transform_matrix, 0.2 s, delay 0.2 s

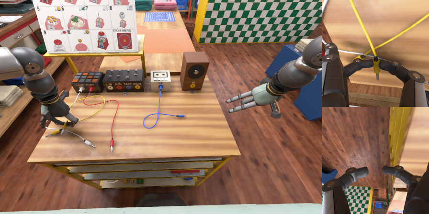R 503 -416 100, 31 -12 -94, 1 99 -12, 25, tips 0 -22 128, 23 102 129, 0 20 131, -23 102 129. L 461 421 33, -9 13 -99, -12 -99 -12, 8, tips 0 15 128, 23 -84 143, 0 -10 130, -23 -86 141. Base. Camera 131 -2 542, 64 -1 -77, -2 -100 0
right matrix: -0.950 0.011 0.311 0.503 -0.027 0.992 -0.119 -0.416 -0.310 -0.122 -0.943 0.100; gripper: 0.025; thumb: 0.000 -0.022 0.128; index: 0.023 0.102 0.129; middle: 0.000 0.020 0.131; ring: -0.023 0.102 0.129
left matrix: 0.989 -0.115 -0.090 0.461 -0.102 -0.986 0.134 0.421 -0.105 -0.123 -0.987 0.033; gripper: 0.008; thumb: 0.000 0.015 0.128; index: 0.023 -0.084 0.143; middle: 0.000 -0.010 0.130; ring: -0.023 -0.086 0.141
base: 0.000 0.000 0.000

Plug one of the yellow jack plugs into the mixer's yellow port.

right thumb: 0.000 -0.023 0.129; middle: 0.000 0.021 0.131
left matrix: 0.989 -0.115 -0.092 0.460 -0.103 -0.986 0.134 0.421 -0.106 -0.123 -0.987 0.036; gripper: 0.000; thumb: 0.000 0.009 0.125; index: 0.023 -0.089 0.140; middle: 0.000 0.000 0.124; ring: -0.023 -0.080 0.145
